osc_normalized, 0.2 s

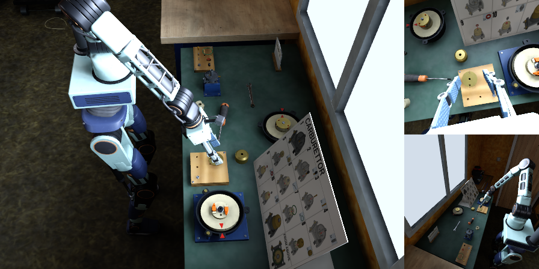R 367 -310 100, 39 -1 -92, 0 -100 1, 65. Camera 252 -1069 1160, 6 62 -78, 99 -10 -1

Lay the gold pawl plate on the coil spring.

[0.000, 0.060, -0.100, 0.003, -0.008, 0.011, 0.06]
